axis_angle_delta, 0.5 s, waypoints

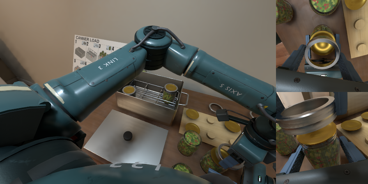R 363 -113 56, 10 96 -26, 99 -10 0, 76. L 360 -122 138, 1 0 -100, 93 -36 1, 70. Base. Head 33 43. Camera 98 46 520, 61 40 -68, 55 -83 0

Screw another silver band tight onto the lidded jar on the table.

right position: -0.1 0.0 0.0; rotation: 0.03 0.18 -0.98 0.7; gripper: 5.0
left position: 0.2 0.4 -0.8; rotation: 0.09 0.00 -1.00 0.6; gripper: 5.7
base: 0.0 0.0 0.0
head: -0.2 0.0
